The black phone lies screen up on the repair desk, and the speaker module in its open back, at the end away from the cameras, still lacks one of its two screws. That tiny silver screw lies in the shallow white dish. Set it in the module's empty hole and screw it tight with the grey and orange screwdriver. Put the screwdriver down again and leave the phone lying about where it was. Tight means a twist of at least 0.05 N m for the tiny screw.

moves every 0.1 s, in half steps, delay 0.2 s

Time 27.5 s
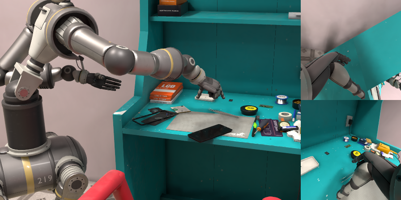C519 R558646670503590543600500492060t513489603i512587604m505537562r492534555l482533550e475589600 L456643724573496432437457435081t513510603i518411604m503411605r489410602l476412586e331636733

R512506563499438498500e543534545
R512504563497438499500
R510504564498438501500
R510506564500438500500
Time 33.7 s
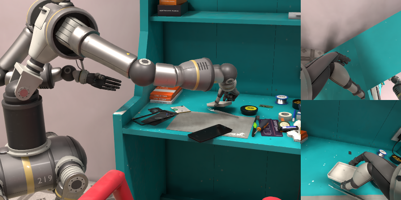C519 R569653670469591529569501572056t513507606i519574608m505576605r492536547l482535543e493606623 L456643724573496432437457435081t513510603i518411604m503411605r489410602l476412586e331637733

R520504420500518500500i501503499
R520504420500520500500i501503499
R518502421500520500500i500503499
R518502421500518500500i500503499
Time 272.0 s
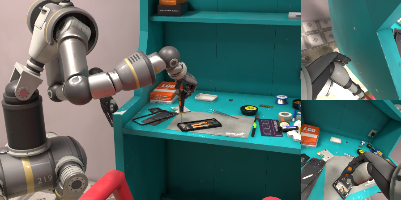C519 R528632636485597520580500560014t514524605i520552606m505549605r491537547l482535543e443610593 L464668675525541412469418453081t513510603i518411604m503411605r489410602l476412586e391663750

R501502506500416500500
R501500506499422498500
R501500502499452498500
hold
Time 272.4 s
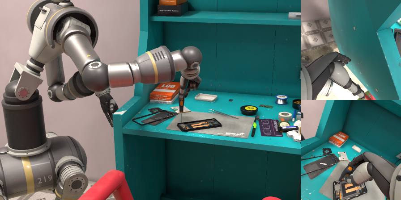C519 R528632637476597507529500596014t513524605i520552606m505549605r491537547l482535543e458600593 L464668675525541412469418453081t513510603i518411604m503411605r489410602l476412586e391663750

R500502500502498499500
hold
hold
R500504500
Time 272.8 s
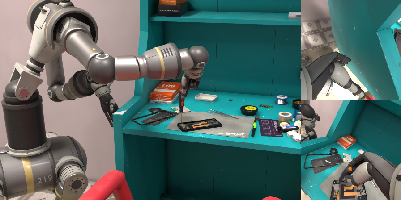C519 R529632637476597505516499599014t513524605i520552606m505549605r491537547l482535543e463594594 L464668675525541412469418453081t513510603i518411604m503411605r489410602l476412586e391663750

R500508500498504501500
R499508498498526501500
R497508495500552500500
R498508492500564500500
R498506492500566500500e440544493
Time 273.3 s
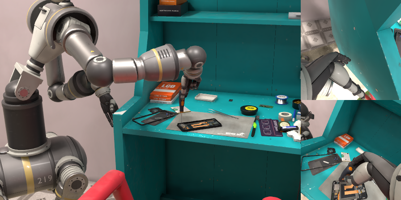C519 R528632637477597509534500594014t512525604i520552606m505550605r491537547l482535543e458600594 L464668675525541412469418453081t513510603i518411604m503411605r489410602l476412586e391663750

R497506495501566502500e441538494
R495506494501566502500
R495508496500566500500
R495506496500568500500
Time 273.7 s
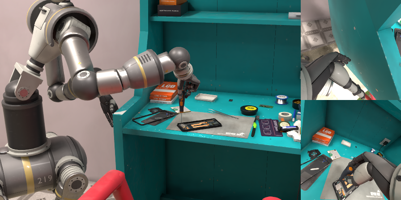C519 R528632636483597519574500567014t511525604i520552606m505550605r491537547l482535543e446608593 L464668675525541412469418453081t513510603i518411604m503411605r489410602l476412586e391663750

R495506496500568500500
R495508496500566500500
R494506496500566500500
R492506497501566502500
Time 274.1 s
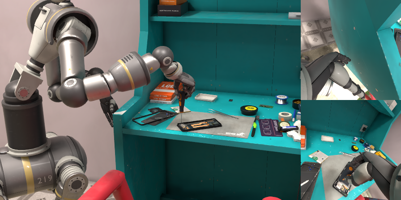C519 R528632635493597524595499530014t511525604i520552606m505550605r491537547l482535543e439612593 L464668675525541412469418453081t513510603i518411604m503411605r489410602l476412586e391663750

R493508499501566502500t505510497m500498499
R493508499500566500500
R494506501500568500500
R494506501501568502500
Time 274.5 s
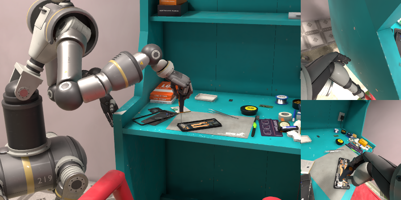C519 R527632635506597524597499476014t512525604i520552606m505550605r491537547l482535543e434616594 L464668675525541412469418453081t513510603i518411604m503411605r489410602l476412586e391663750

R495506503501566502500
R495506503498562501500
R496506502498540501500
hold
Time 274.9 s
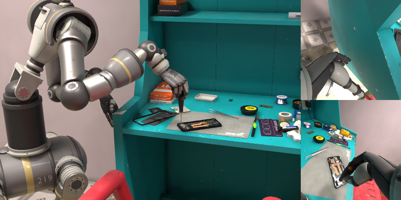C519 R526632635516597520579500438014t512524604i520552606m505550605r491537547l482535543e439616594 L464668675525541412469418453081t513510603i518411604m503411605r489410602l476412586e391663750

hold
hold
R500502500
R502500499500496500500
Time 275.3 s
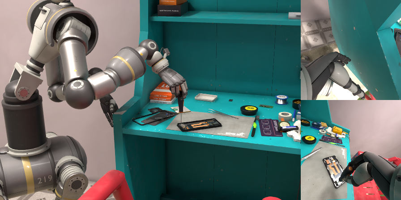C519 R525632635518597517571499430014t513524604i520552606m505550605r491537547l482535543e443614594 L464668675525541412469418453081t513510603i518411604m503411605r489410602l476412586e391663750

R504500498500466500500
R505500497500434500500e453508497
R507502496500420500500
R508502498500416500500
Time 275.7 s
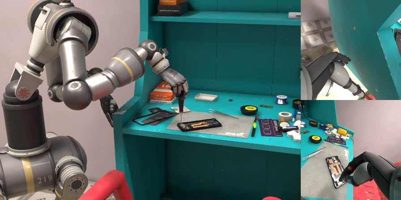C519 R526632635513597521586500449014t514524604i520552606m505549605r491537547l482535543e438615594 L464668675525541412469418453081t513510603i518411604m503411605r489410602l476412586e391663750

R509502500500416500500
R507502501500416500500t500511497
R508500503500416500500
R506500504500416500500
